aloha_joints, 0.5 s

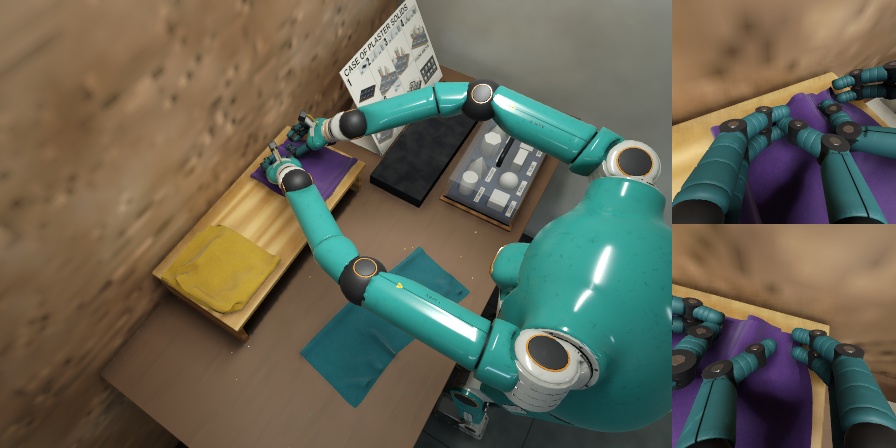R joints 110 32 -104 50 -110 30 -43, 812 -75 151, 78 14 -61, 28 -95 14, 16, tips 0 -17 145, 12 16 147, -12 15 146. L joints 101 28 -83 40 -88 25 -82, 810 8 153, 71 -43 -56, -49 -87 4, 0, tips 0 0 142, 12 -2 145, -12 -2 144. Torso joints 445. Base. Camera 212 546 1121, 31 -41 -86, -83 -55 -4
[1.764, 0.480, -1.446, 0.697, -1.542, 0.434, -1.436, 0.00, 0.000, 0.000, 0.142, 0.012, -0.002, 0.145, -0.012, -0.002, 0.144, 1.913, 0.552, -1.819, 0.870, -1.921, 0.516, -0.755, 0.12, 0.000, -0.017, 0.145, 0.012, 0.016, 0.147, -0.012, 0.015, 0.146, 0.445, 0.000, 0.000, 0.000]

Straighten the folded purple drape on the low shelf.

[1.703, 0.424, -1.205, 0.522, -1.283, 0.549, -1.923, 0.00, 0.000, -0.017, 0.131, 0.012, 0.013, 0.137, -0.012, 0.013, 0.136, 1.927, 0.518, -1.863, 0.863, -1.991, 0.552, -0.752, 0.13, 0.000, -0.018, 0.146, 0.012, 0.016, 0.147, -0.012, 0.016, 0.146, 0.444, 0.000, 0.000, 0.000]
